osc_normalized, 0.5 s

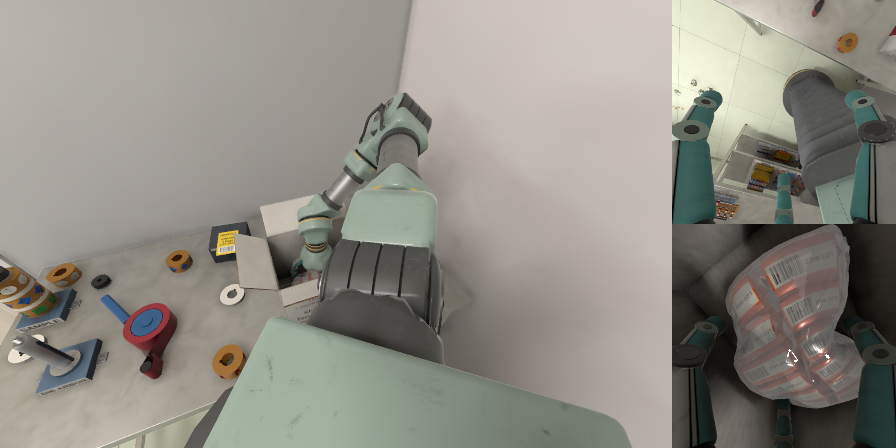R 223 -494 827, 0 0 -100, 40 92 0, 140, tips 0 -78 147, 68 39 146, -68 39 146. L 371 82 1243, 1 0 -100, 0 -100 0, 142, tips 0 82 147, 71 -41 147, -71 -41 147. Base. Head -73 44. Camera 48 -81 1480, 21 -69 -69, -96 -29 0

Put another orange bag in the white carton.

[0.000, -0.002, 0.095, 0.000, 0.000, 0.000, -1.00, 0.000, -0.020, 0.004, 0.017, 0.011, 0.001, -0.019, 0.014, 0.000, 0.000, 0.000, 0.000, 0.000, 0.000, 0.000, -1.00, 0.000, 0.000, 0.000, 0.000, 0.000, 0.000, 0.000, 0.000, 0.000, 0.000, 0.000, 0.000, 0.000, 0.000]
